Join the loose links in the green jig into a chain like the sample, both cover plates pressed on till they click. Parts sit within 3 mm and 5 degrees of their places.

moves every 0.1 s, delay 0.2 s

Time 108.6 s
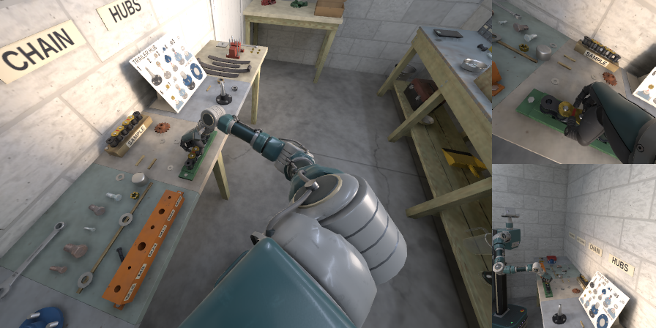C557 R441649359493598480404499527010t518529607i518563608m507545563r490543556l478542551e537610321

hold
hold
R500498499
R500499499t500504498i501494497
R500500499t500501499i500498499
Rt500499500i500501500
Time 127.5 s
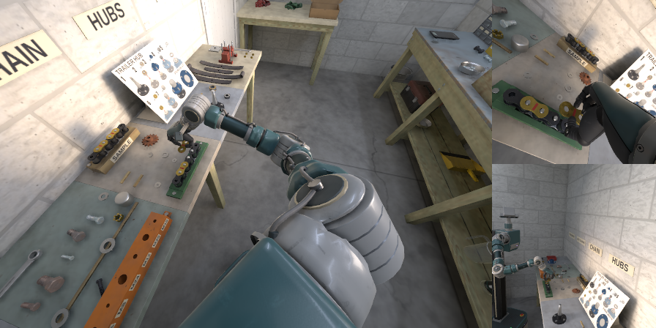C557 R435633356500600500404500527010t518528607i518563608m507544565r490543557l478541552e534606325

R500508499
R501518499500499500500
R501524498
R501523498500499500500
R500514498
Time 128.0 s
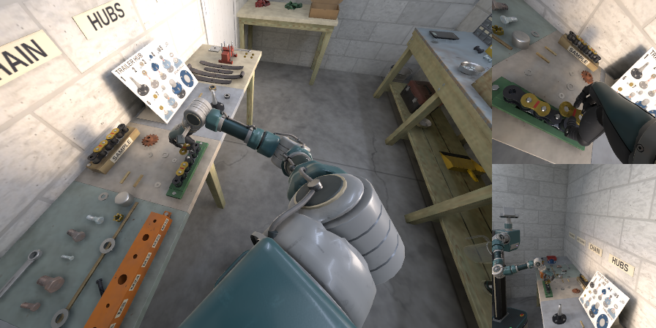C557 R436639356500600500403500526010t518528607i518563608m507544565r490543557l478541552e534607325

hold
R500499499
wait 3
R501500499
R502502499
R503503499
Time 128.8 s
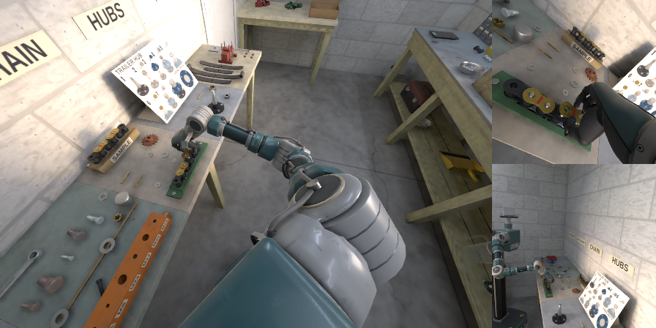C557 R436644356500600500403500525010t518528607i518563608m507544565r490543557l478541552e535609323

R504503500500501501500
R503503500
R501504499
R500505498
R500505498
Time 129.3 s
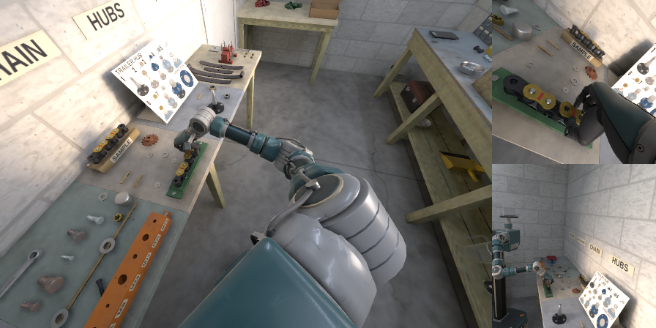C557 R437646356499600499404499526010t518528607i518563608m507544565r490543557l478541552e537609322

R500505498
R499504499
R499504499
R500502499
R500501498501500500500
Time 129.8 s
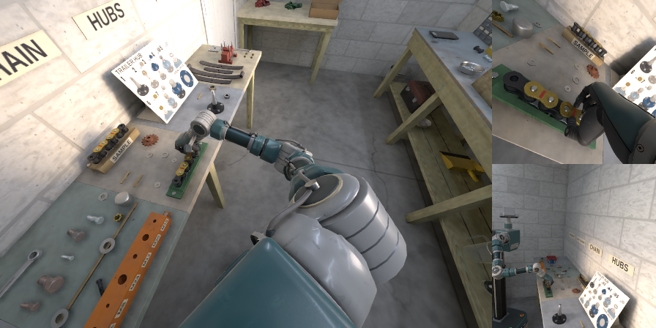C557 R437649356499600499403500526010t518528607i518563608m507544565r490543557l478541552e537610322

hold
hold
R501503499t500507496i502491496r500500501l501500501
R501507499t500515492i503483491m500500501l501499501
R500512498t502524487i505476485m499500500
R500516498t501524486i504476484m500500499r500500499l500500499
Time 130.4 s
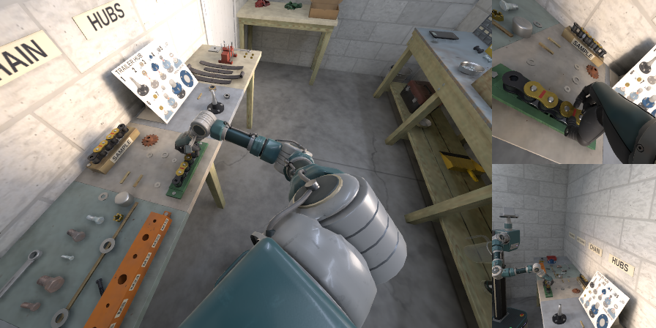C557 R437649356499600500403499526010t518529607i518563608m507544565r490542558l478541552e536610322

R500519497t501524487i503475484m500501498
R500519499r500501498
R500520499i505475484l500501499
hold
hold
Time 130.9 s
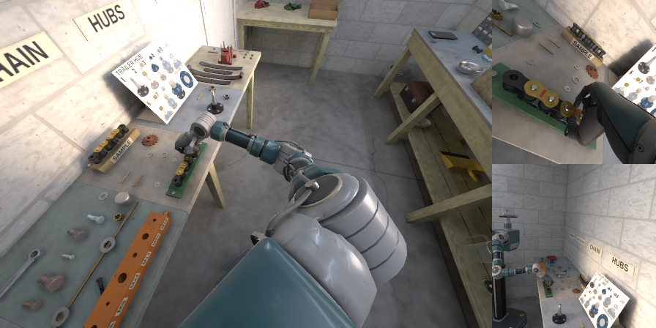C557 R436650358497600501404497526011t518529606i518563608m506545564r490543556l478541551e535611323

R500520499
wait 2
R499503500t502522489i504476486m500500499
R500503499t502518492i504480489r500500499
R500502499t501514493i503483491
R500499498t501512494i502486493
Rt501510495i502487494
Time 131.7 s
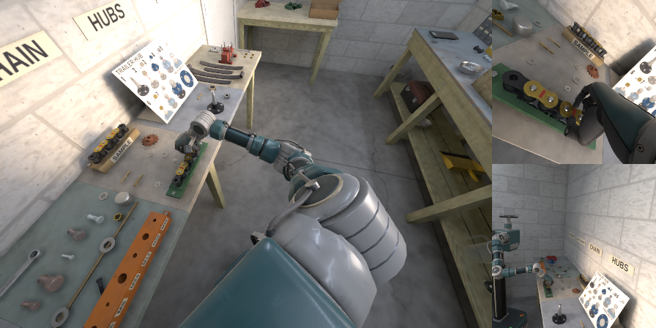C557 R437649357499600500403499526011t518528607i519563608m506545563r490543556l478542551e536610322

Rt501509495i502489494
Rt501508496
Rt501507496i502490495
R500499499i502491495
R500498499t500506496
R500496499
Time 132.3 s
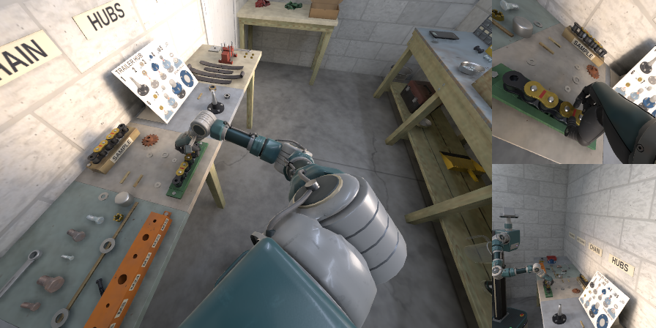C557 R437649356499600500403499526010t518528607i518563609m506545563r490543556l478542551e537610322

hold
hold
R500498498
R500500498t500504498i501494497
Rt500501499i500498499
Rt500499500i500501500
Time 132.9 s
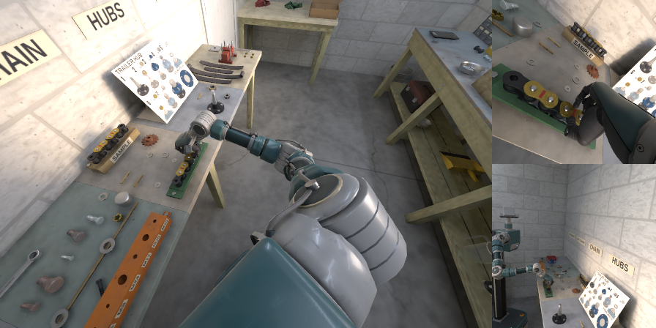C557 R437649356499600500403499526010t518528607i518563609m506545563r490543556l478542551e537610321

Rt500498500
R500500499t500497500i500502500
Rt499495500i499507500m500499503r500498502l500499502
Rt499498499i499506499m500498507r500499504
Ri499504499m500498507r500497505l501498506
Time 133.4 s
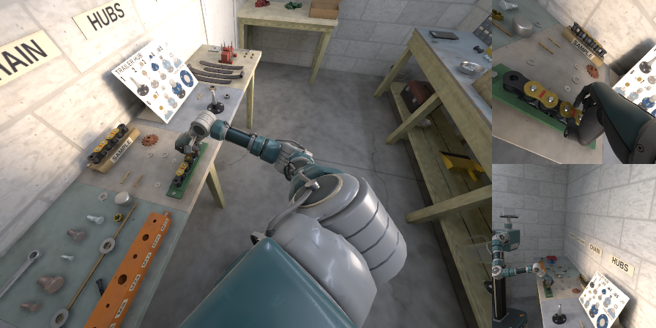C557 R437649356499600500403499526014t518526607i518564609m506545563r490543556l478542551e537610321

Rm500499507r500499506l501499503
Rm500500505l501498504
Rr500500504l501499503
Rr500500502
Rr500500502l500500502
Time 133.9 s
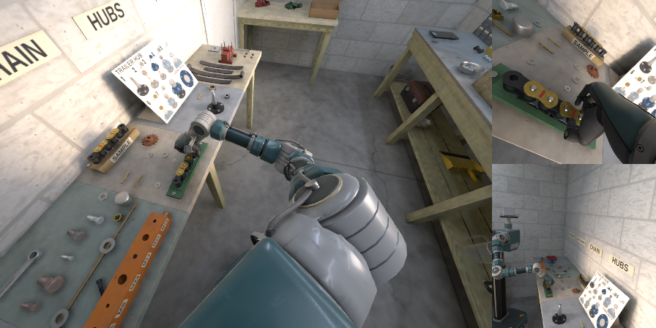C557 R437649356499600500403499526017t517525606i517569608m506543573r490540564l479539557e537610321

R500498498
R500491498r500500501
R500482499t500497500i500503500m500500501
R500471499502500502500t499492501i499508500
R501463498504500504500t498487507i498513507
R503462497511500509500t498485513i498516515
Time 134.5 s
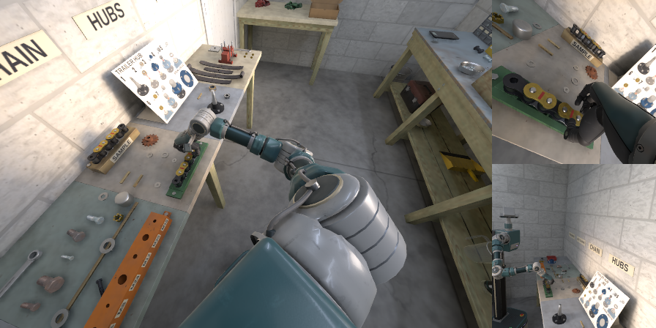C557 R437645356499600500403499526018t517524606i517570608m506543574r490540566l478539559e537609322

R505465496517500514500t499485515i499514515
R507468494520501517500t503482511i500516509
R508469494520501518500t503484504i501515502
R510472494519500516500t501488500i501512499
R511476494517500514500t498492499i500506499
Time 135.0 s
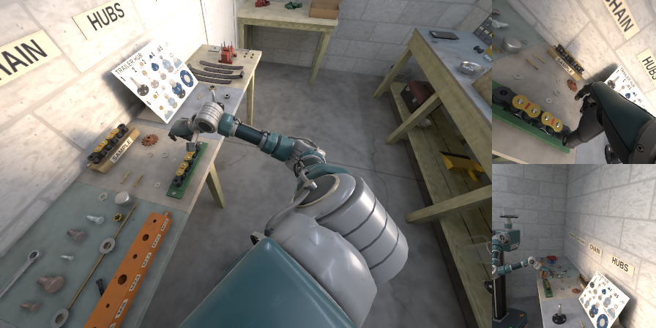C557 R438626356480595522406475524052t516501623i515594624m506543574r490540566l478539559e547608321

R513481494513500510500
R514486494508500506500
R509492496504500503500
R503498497
hold
